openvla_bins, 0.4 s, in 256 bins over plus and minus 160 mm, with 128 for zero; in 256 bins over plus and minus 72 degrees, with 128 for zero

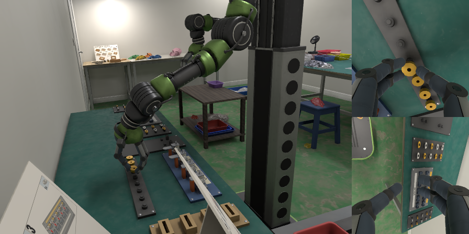R 63 -221 1292, -37 93 8, -81 -28 -52, 26, tips 0 -22 145, 12 21 147, -12 21 147. L -136 159 839, 8 95 31, -97 0 23, 17, tips 0 17 145, 12 -17 147, -12 -16 146. Base. Camera 450, -6 -95 -31

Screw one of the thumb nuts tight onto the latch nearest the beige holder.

128 128 128 128 128 128 52 128 128 128 128 128 128 128 128 128 157 76 98 127 114 124 3 128 126 128 128 130 127 128 129 127 128 128 128
